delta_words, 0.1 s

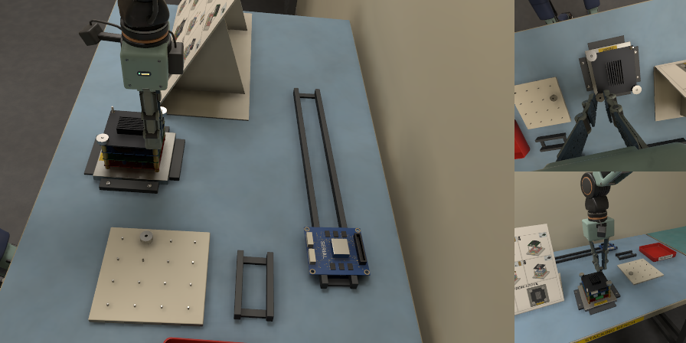R -119 569 604, 0 100 0, -7 0 100, 17. Base. Camera 675, 7 73 68, 100 -9 0

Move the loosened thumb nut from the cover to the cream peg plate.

R up 4 tipaway 0 close 8 B500500500
